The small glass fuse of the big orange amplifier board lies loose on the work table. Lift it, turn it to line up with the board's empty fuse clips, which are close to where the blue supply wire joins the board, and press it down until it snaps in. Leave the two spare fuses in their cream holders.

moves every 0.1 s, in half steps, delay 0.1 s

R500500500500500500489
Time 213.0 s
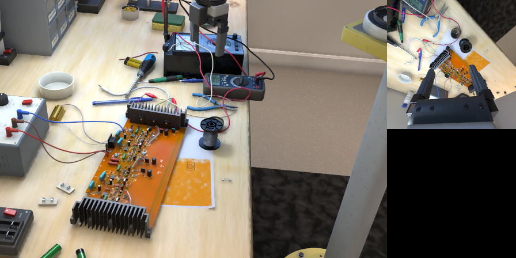C536 R515620489500600500565500424068

R502506489497508503500
R507516471492520506482
R513532445485528511500
R520544422481530513489
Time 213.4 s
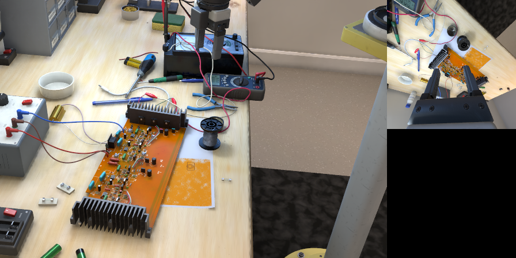C536 R516622485497600496557499418046

R522552411482528514500
R522554408485528514489
R522558408489530512500
R523562413494530510492
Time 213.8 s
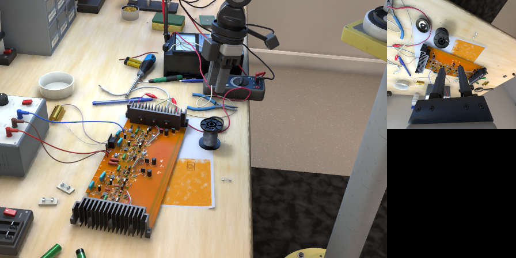C536 R520633467485598487539494408024

R522568418496530510500
R521574425501532508500
R517582438505532507500
R512586452506532505500
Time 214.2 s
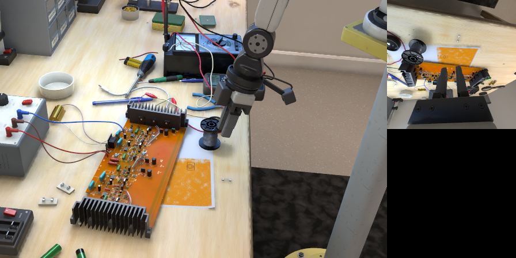C536 R525648450476597491518495402016

R509578471506532505500
R505560486505534507500
R501538496502526504500
R501520498502512501500
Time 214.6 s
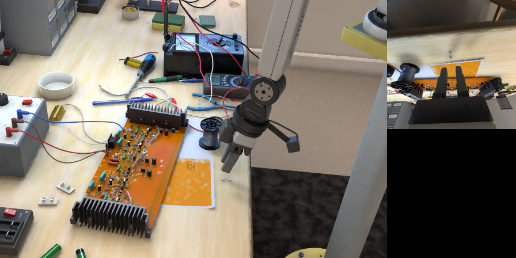C536 R527663445471596501495500400016

R500508500
hold
hold
R500502500
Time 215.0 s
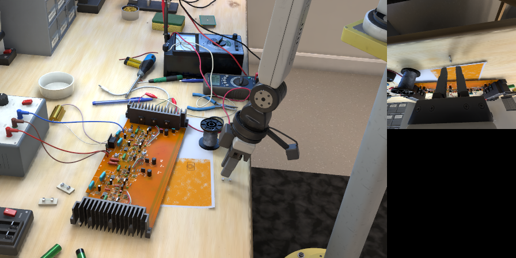C536 R527665445470596502492500400016

R500512500
R500522500
R500526500
R500524500
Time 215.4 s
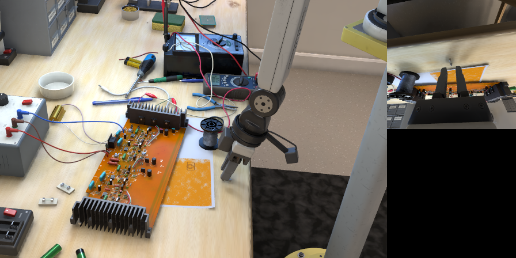C536 R527669445471596502492500400016

R500516500
R500508500
R500504500
hold
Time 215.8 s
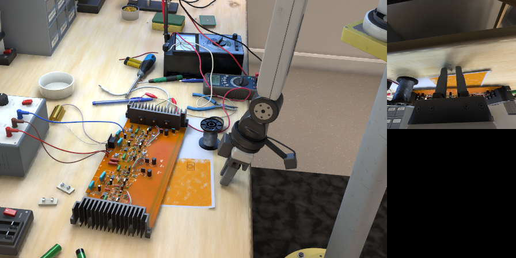C536 R527671445471596502492500400016

hold
R500500500500500500484
hold
hold
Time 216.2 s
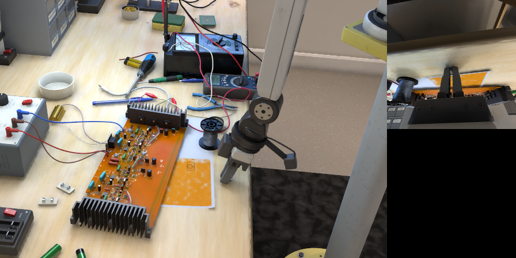C536 R527671445471596502492500400004

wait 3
R496482502497498500500
R490460505493498502500
R474440517490500502500
R454434531489500504500
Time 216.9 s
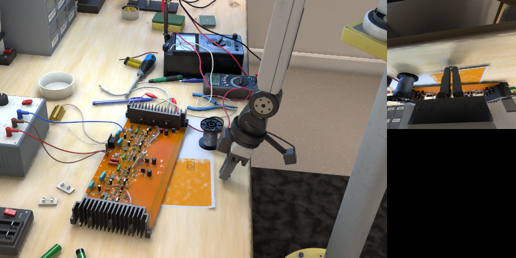C536 R526667445470595500493498400004

R435444544490500502500
R424462553492502501500
R419480559493504499500
R418492561494504498500
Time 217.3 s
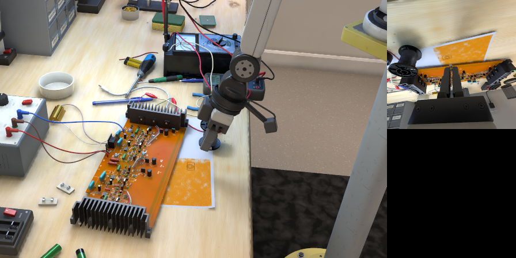C536 R514656454469595493492490401004

R428498551498504496500
R443500543501504496500
R450500539
R442502545507504495500
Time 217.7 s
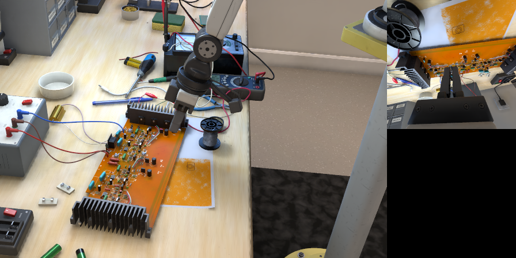C536 R499655465471595491490488401004

R428504554511508496500
R423514560511508499500
R426524557513508501500
R443532543511506502500
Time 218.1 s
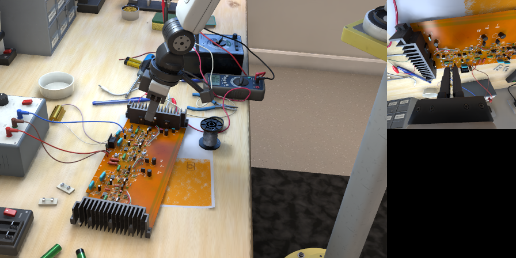C536 R485656476473596498485494401004

R466534523507502504500
R486528509505500504500
R496516502
R500508500
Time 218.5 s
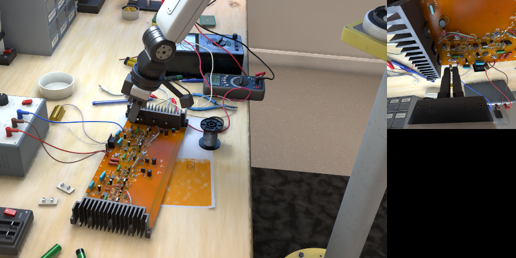C536 R476662482471596505483500402004

hold
hold
R500500500
R502504501500502500500
R503510503
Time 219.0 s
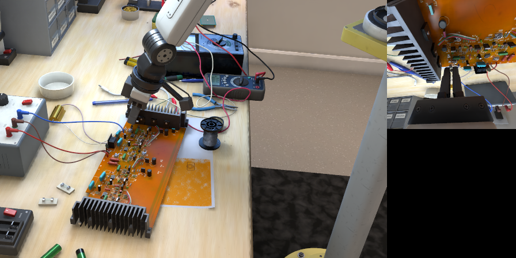C536 R476664482471596505483500402004

R503514503
R500512503
R500510500
R500510500
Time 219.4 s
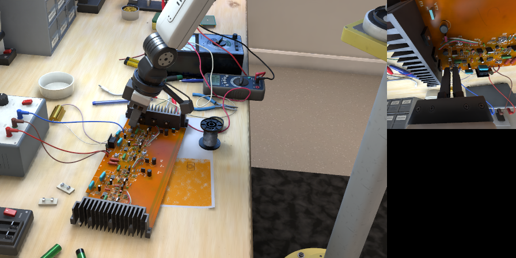C536 R477666483471596506482500402004

R500508500
R500504500500500500510
R500502500500500500505
hold
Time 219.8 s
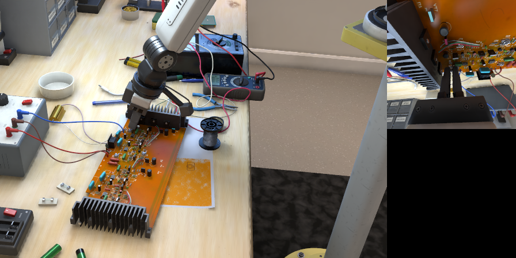C536 R477667483471596506482500402012

hold
hold
R500494500
R500490500500500500492
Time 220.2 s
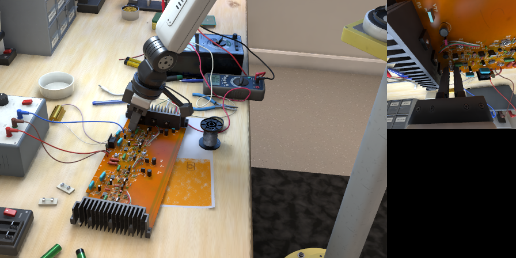C536 R477667483471596506482500402008

R497490500
R496496502
hold
hold
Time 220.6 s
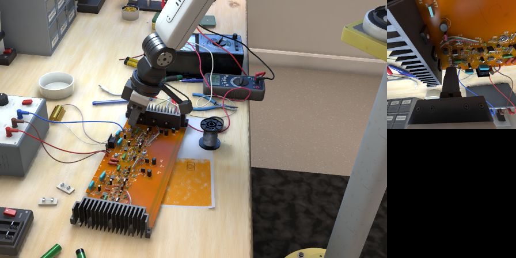C536 R476666483471596506482500402000

hold
R500502500
R500506500
R501508498
R503510500
R504512498
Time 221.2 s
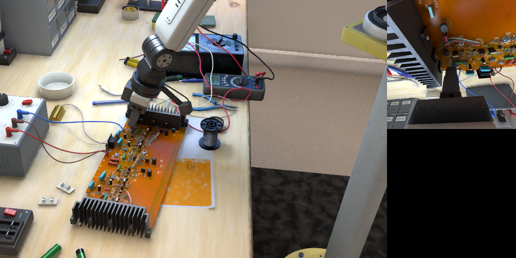C536 R476667483471596506482500402000

R506516500
R507518501
R508520499
R510524501
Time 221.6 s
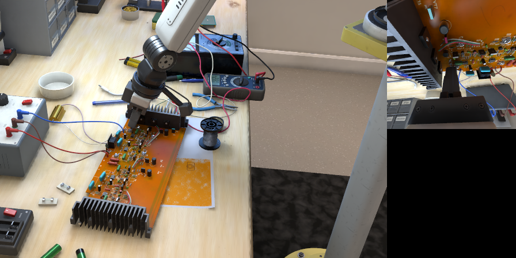C536 R476667483470595506482500402000

R510526501
R510530501
R513532501
R500500500500500497500
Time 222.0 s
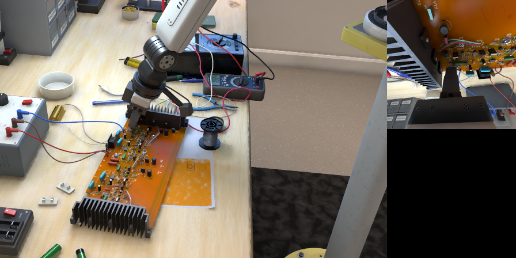C536 R476667483470595505482500402000

hold
hold
hold
hold
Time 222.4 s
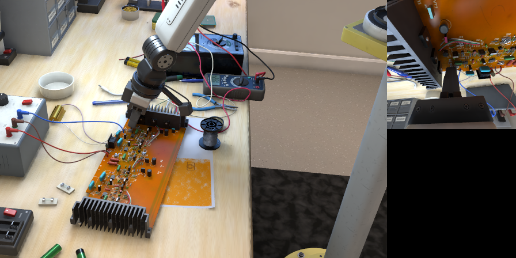C536 R476667483471595505482500402000

hold
R500480500
R503456500
R503424497
R507408495501500498534
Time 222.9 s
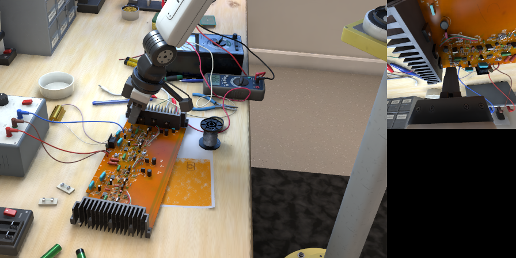C536 R477663483471595505482500402000

R521406489
R534418482498502499540
R540440479500500500540
R536462481500500500500
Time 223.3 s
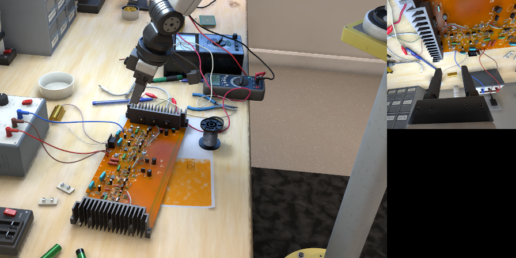C536 R481644481471596506481500402046

R523482489
hold
hold
hold
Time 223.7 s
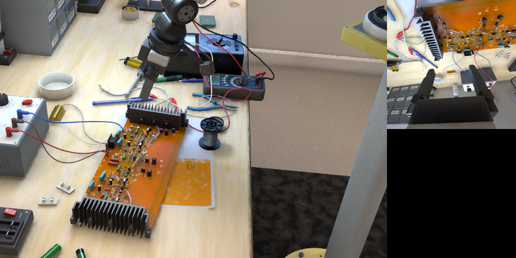C536 R486639478471596506481500402067

hold
hold
hold
hold
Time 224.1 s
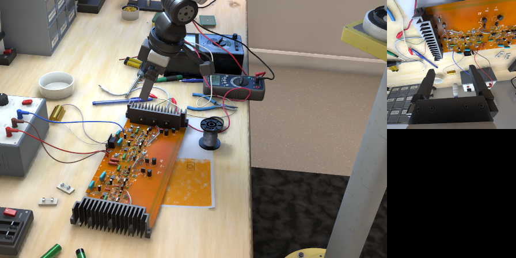C536 R486639478471596506481500402067

hold
hold
hold
hold
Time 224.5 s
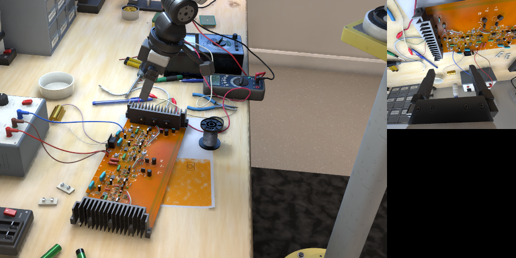C536 R486639478471596506481500402067

done
